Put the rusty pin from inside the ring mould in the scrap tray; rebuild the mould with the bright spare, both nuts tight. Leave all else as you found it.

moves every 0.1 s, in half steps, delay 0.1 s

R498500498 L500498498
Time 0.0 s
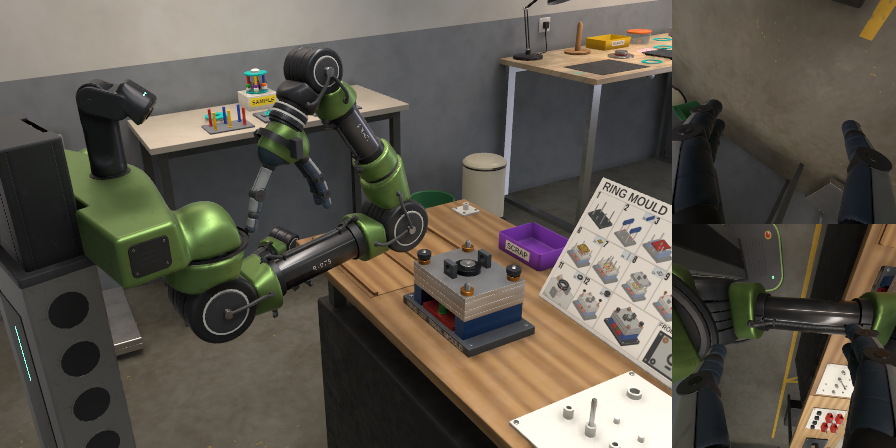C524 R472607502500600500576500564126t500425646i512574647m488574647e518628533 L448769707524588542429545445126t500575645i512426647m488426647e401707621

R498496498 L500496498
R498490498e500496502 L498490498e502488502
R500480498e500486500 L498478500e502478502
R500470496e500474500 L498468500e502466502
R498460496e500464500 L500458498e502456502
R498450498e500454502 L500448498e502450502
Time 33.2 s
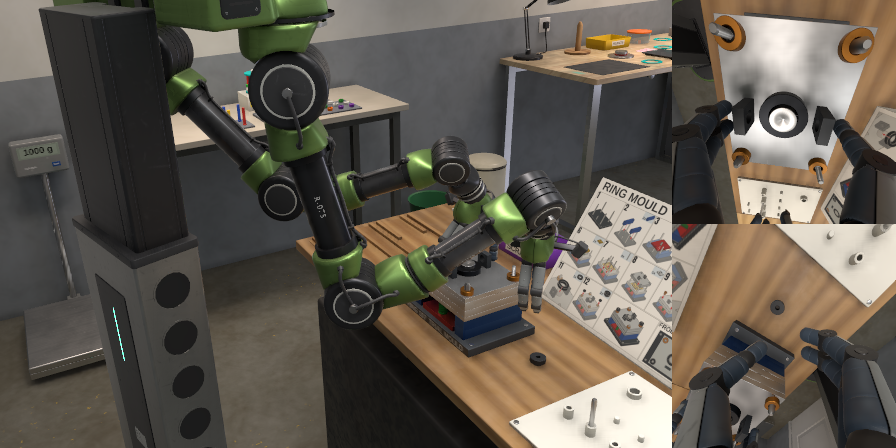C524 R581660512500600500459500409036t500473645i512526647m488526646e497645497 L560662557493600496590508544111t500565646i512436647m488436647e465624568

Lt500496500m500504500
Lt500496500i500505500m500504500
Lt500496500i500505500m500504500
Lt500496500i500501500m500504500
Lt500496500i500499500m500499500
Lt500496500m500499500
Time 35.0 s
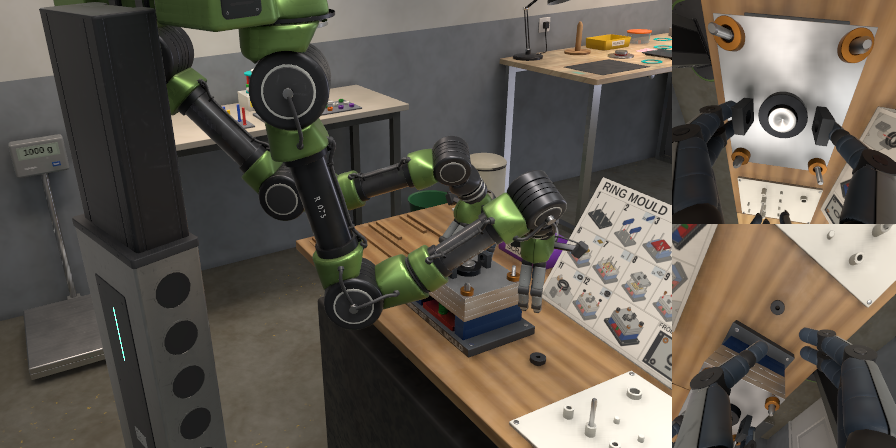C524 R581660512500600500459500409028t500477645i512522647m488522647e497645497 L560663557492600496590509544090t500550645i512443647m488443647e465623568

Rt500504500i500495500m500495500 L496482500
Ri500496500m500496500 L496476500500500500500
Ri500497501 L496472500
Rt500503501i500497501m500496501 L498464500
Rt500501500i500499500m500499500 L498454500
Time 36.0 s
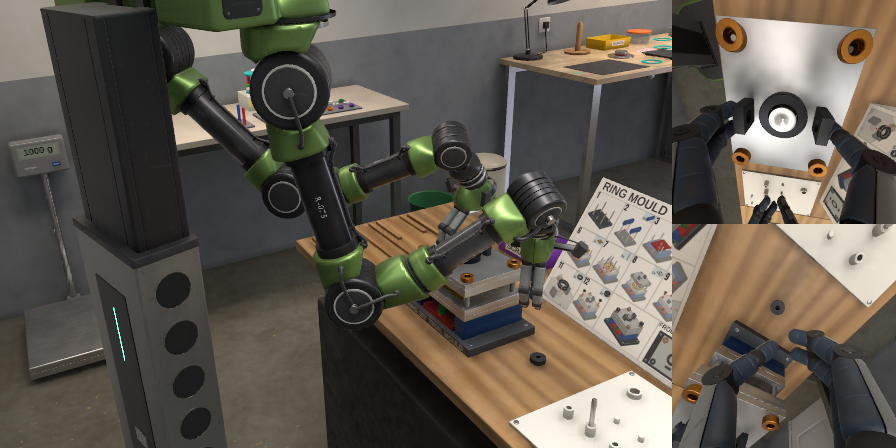C524 R581660512500600500459500409006t500488643i512511645m488512645e497645497 L560652557492600496590509544090t500550645i512443647m488443647e467622567

Rt500496503i500504502m500503502 L498442500
Rt500493504 L496446500
L494444502
L487448521500496500500
R492496504t500499500 L478452545498490500500
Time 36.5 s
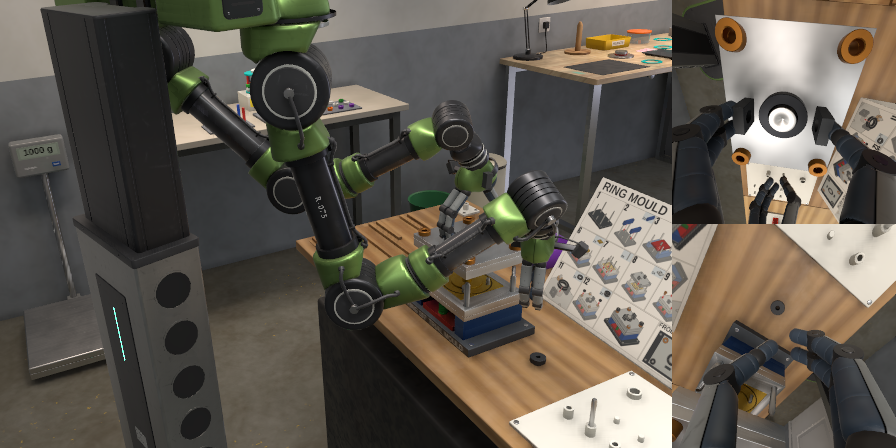C524 R581660512500600500459500409013t500485646i512515647m488514647e497645497 L559643558492600496589509544090t500550645i512443647m488443647e469619567

R477486527498492502500 L468460572498484500500
R459474554496484504500 L461470590500480500500
R444466577496478506500 L457476600500478500500
R436466584496476506500 L456482603500478500500
R435470586498478504500 L456484603500478500500
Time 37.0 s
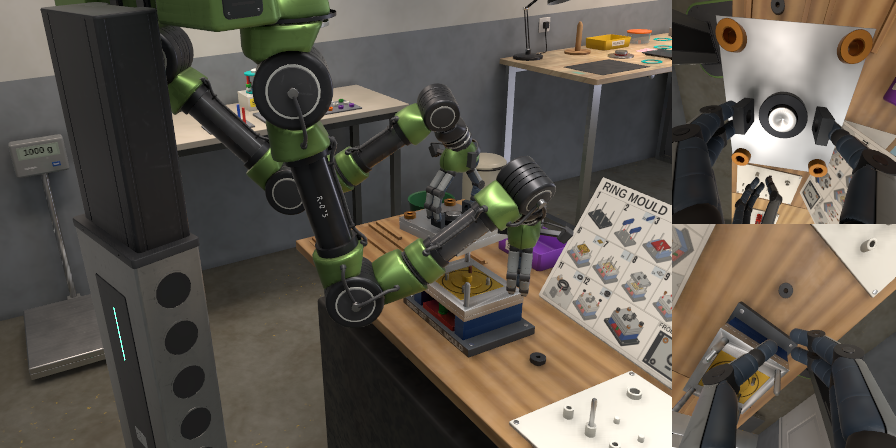C524 R573656523497600498470497405014t500484646i512515647m488515647e496645499 L552640577493600494582509556090t500550645i512443647m488443647e466624575

R435476586500478504500 L455486601500478500500
R435482588500480502500 L457486600500478500500
R435486588502480500500 L457488600500478500500
R433490588504482498500 L456488603502476502500
R433494588506484496500 L456490603502476502500
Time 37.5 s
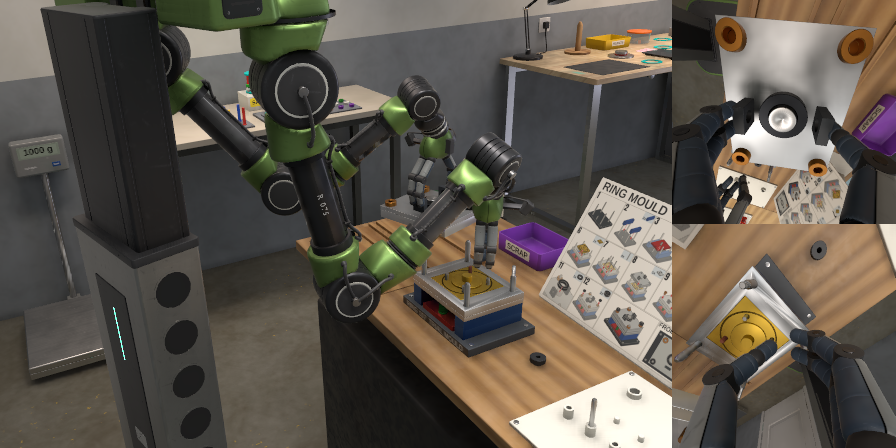C524 R562653541497600497484496401014t500484646i512515647m488515647e494645502 L545640597494600493573509568090t500550645i512443647m488443647e462627583

R436498584506486496500 L456488603502478502500
R442502575506488496500 L455490601500478500500
R459502550 L457490598500478500500
R477500525502496498500 L461490592500480500500
L471488564500486502500
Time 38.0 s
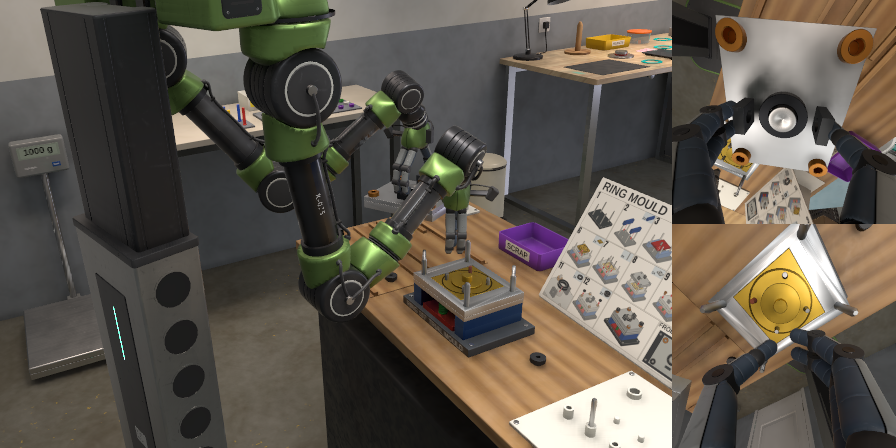C524 R551653557500600499492499400014t500484646i512515647m488515647e488646504 L537641619495600492560510580090t500550645i512443647m488443647e458629592

hold
hold
hold
hold
hold
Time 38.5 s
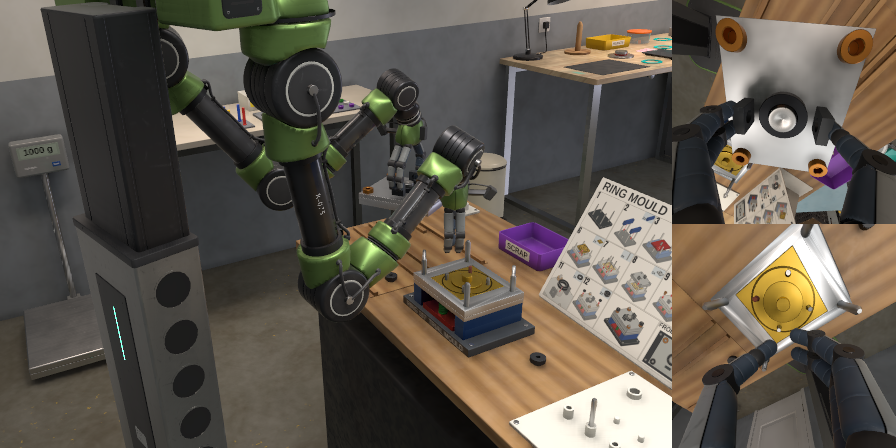C524 R551653557500600500493500400014t500484646i512515647m488515647e488646504 L534641625494599492556510582090t500550645i512443647m488443647e457629595

hold
R496498498
hold
R496498496
hold
hold
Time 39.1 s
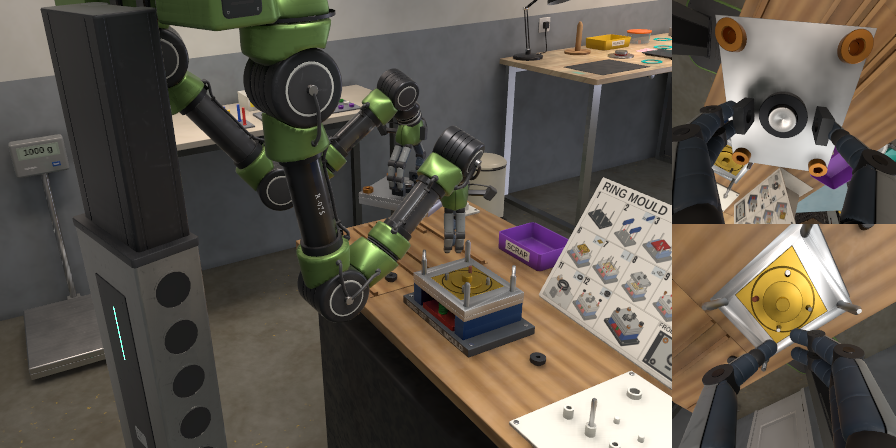C524 R551653557500600500493500400014t500484646i512515647m488515647e488646504 L534641625494599492556510582090t500550645i512443647m488443647e457629595

hold
R496504500509478487500
R498510502519456475500
R498512502524440465500
R498512504522434461500
R498512504518434457500
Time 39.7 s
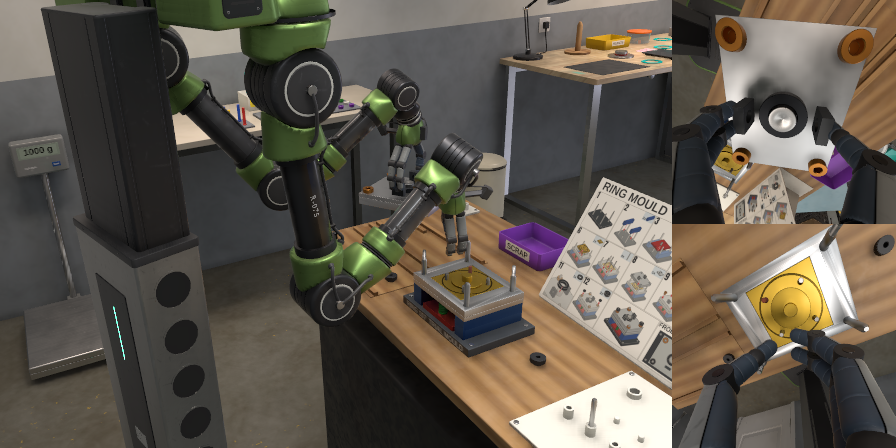C524 R551655558513599511519508402014t500484646i512515647m488515647e481647499 L534641625494599492556510582090t500550645i512443647m488443647e457629595

R500514506514434455500
R500514506509434453500
R500514506505434454500
R500512506501436452500
R500512504497436450500
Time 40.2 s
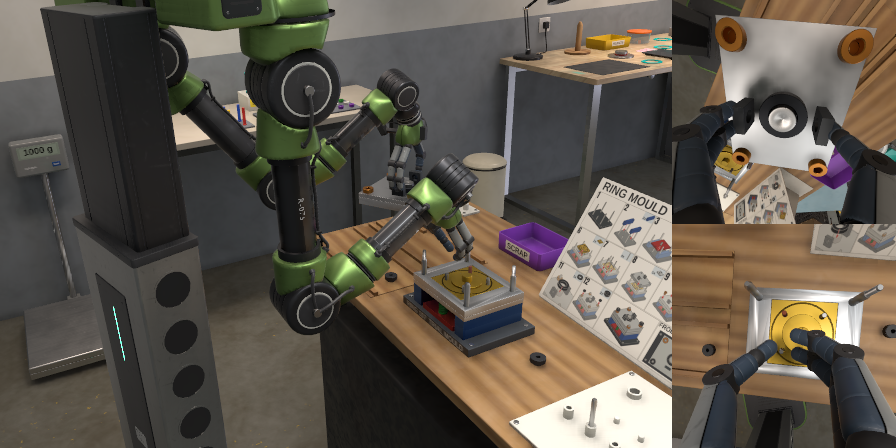C524 R552658560535589531566500425014t500484646i512515647m488515647e474647496 L534641625494599492556510582090t500550645i512443647m488443647e457629595

R500510504493438448500
R500510506489438449500
R500510506483440449500
R502508506479442447500
R502508506477442447500
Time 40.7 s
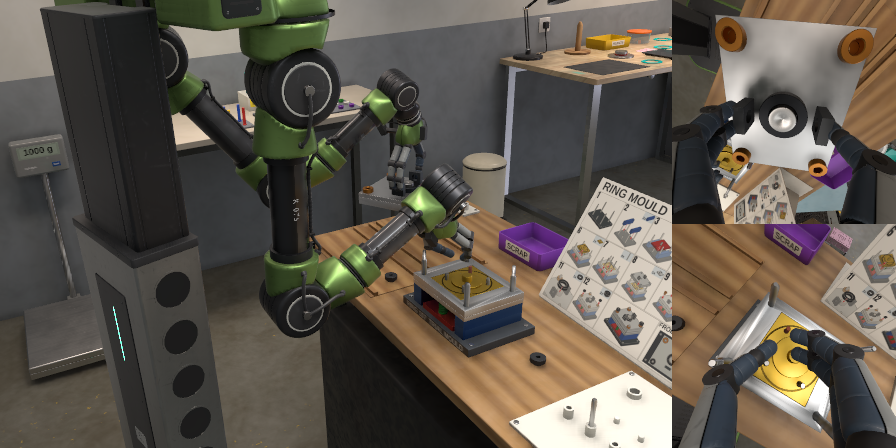C524 R554660561548576543586470458014t500484646i512515647m488515647e471647494 L534641625494599492556510582090t500550645i512443647m488443647e457629595

R502506506473444449500
R502506506469444450500
R502504506465446450500
R502504506463446452500
R502502506461448454500
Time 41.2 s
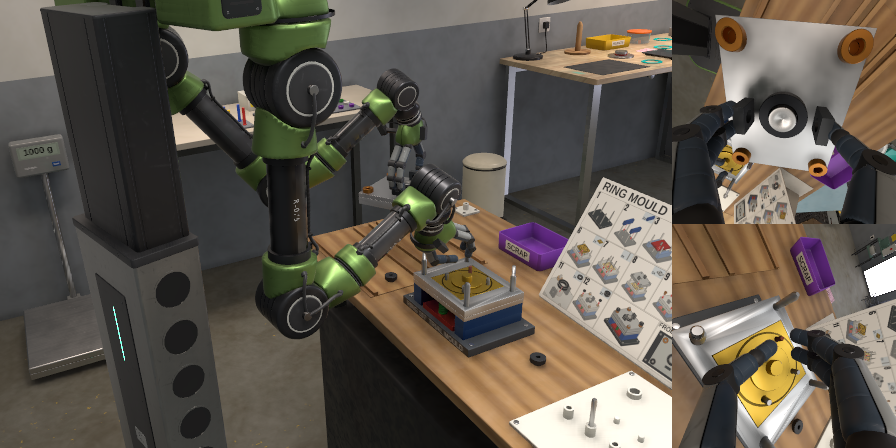C524 R555662563555566550575434505014t500484646i512515647m488515647e470647493 L534641625494599492556510582090t500550645i512443647m488443647e457629595

R504502506458448456500
R504500506456448458500
R504500506452446463500
R504498506452446465500
R504498504450446467500
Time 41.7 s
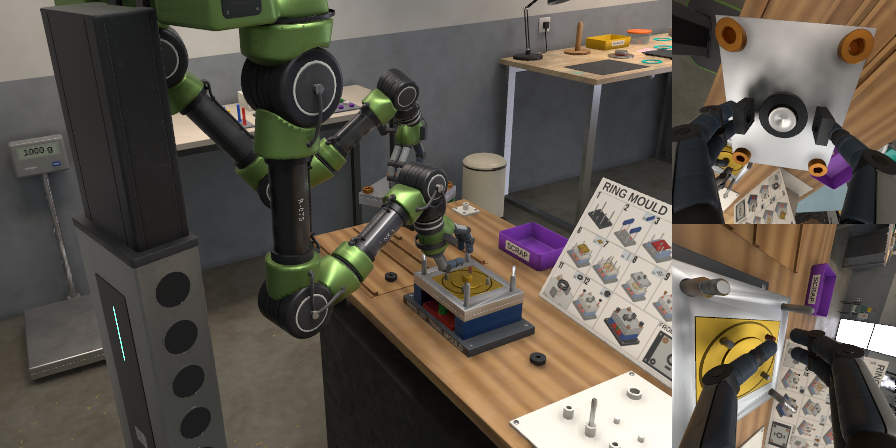C524 R557663565555566552535426557014t500484646i512515647m488515647e473647494 L534641625494599492556510582090t500550645i512443647m488443647e457629595

R504496504448446471500
R506496506449444475500
R506494506447444479500
R506496506447442483500
R506494506447440487500
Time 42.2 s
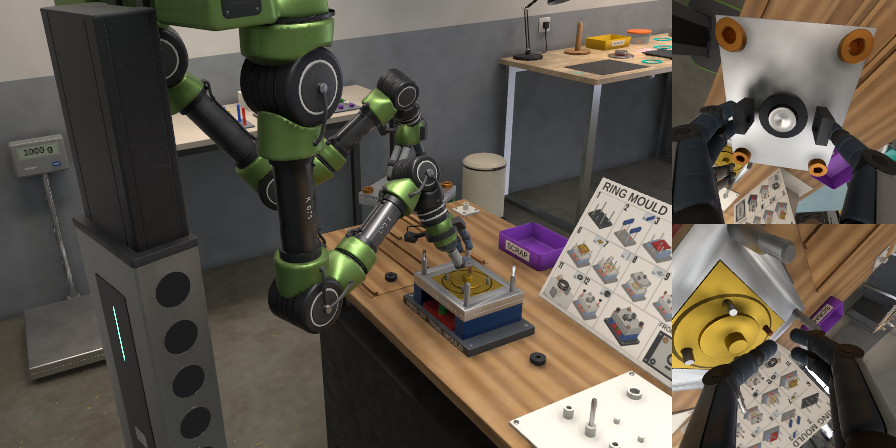C524 R559663566547575546491452587014t500484646i512515647m488515647e477647498 L534641625494599492556510582090t500550645i512443647m488443647e457629595

R506496504449438491500
R506494506450438497500
R506496504452438501500
R508494506452436505500
R508496504455434510500
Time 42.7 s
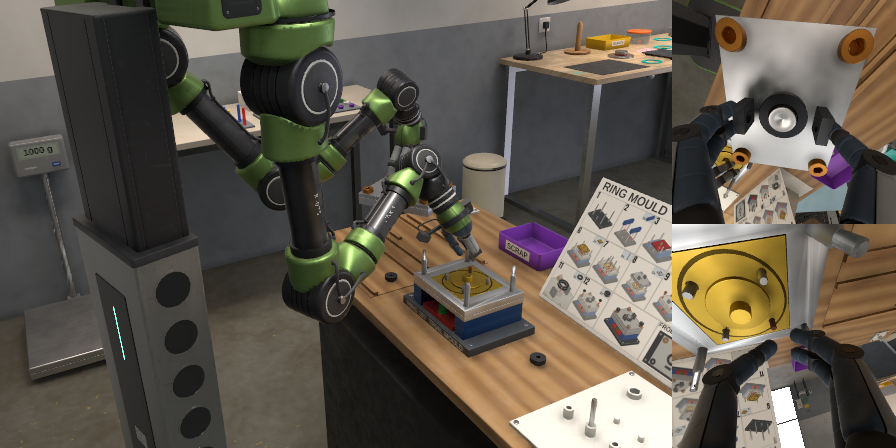C524 R561663567533588535452484586014t500484646i512515647m488515647e482647503 L534641625494599492556510582090t500550645i512443647m488443647e457629595

R508498504455434516500
R508502504457436522500
R508506506461438524500
R506516504469448524500
R504526502479462519500
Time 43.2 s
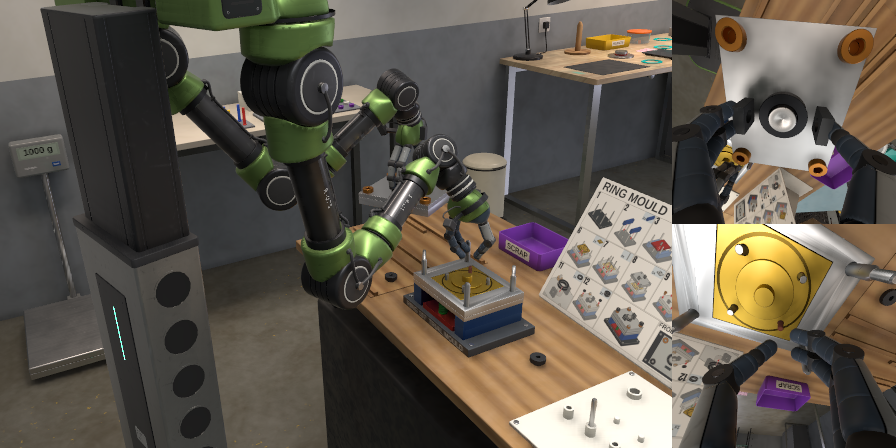C524 R563664568505599511415498552014t500484646i512515647m488515647e492644514 L534641625494599492556510582090t500550645i512443647m488443647e457629595

R500534500489478513500
R496536498
R496524498
R496512498
hold
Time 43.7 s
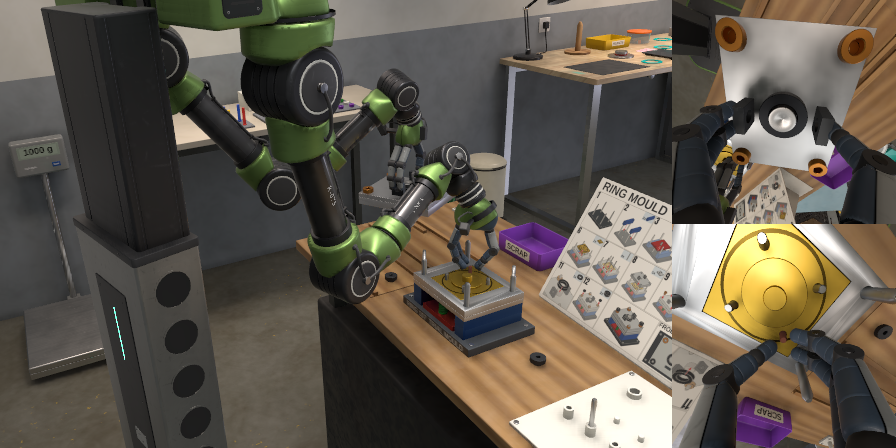C524 R563671568496600504409494541014t500484646i512515647m488515647e493644514 L534641625494599492556510582090t500550645i512443647m488443647e457629595

hold
hold
R496496496
hold
hold
R498496498
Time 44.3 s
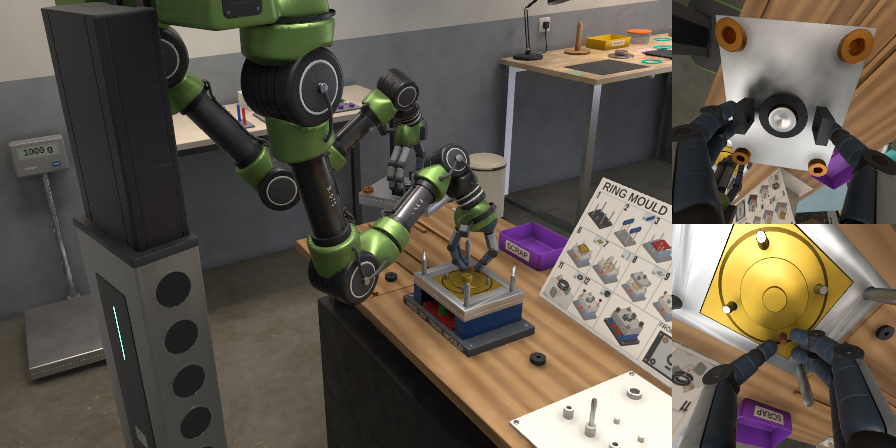C524 R563671568496600504409495541014t500484646i512515647m488515647e493644514 L534641625494599492556510582090t500550645i512443647m488443647e457629595

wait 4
R496496496
hold
hold
hold
Rt500502501i500498500
Ri500496499
hold
Rt500504500i500496499
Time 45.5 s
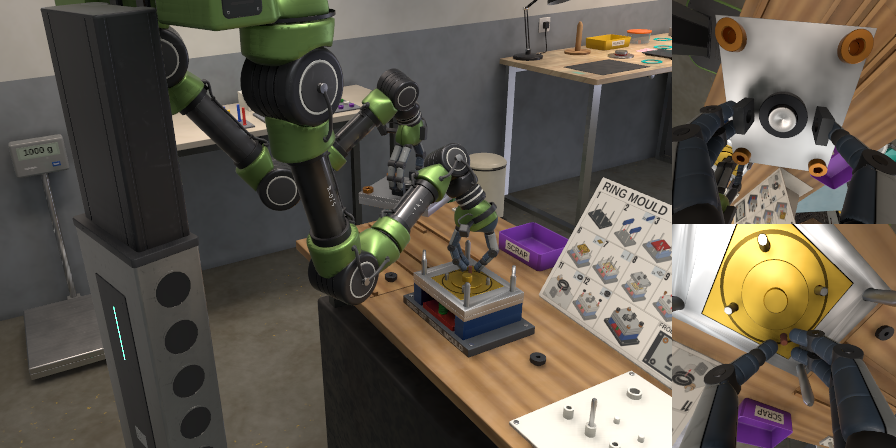C524 R563671568496600504409495541011t500485646i512513646m488515647e493644514 L534641625494599492556510582090t500550645i512443647m488443647e457629595

Rt500504499i500496499
Rt500505499
Ri500497499
Ri500497499
Rt500503499
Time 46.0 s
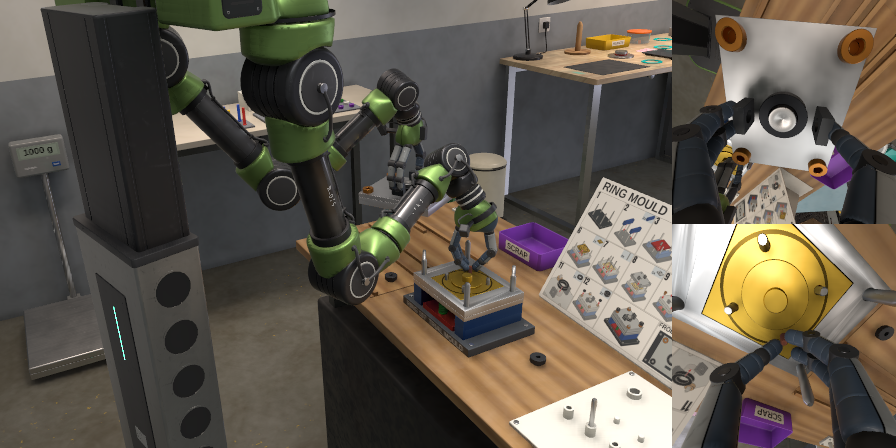C524 R563671568496600504409495541005t500490646i512509646m488515647e493644514 L534641625494599492556510582090t500550645i512443647m488443647e457629595

Rt500504499i500496499
Rt500505498
hold
Ri500495498
hold
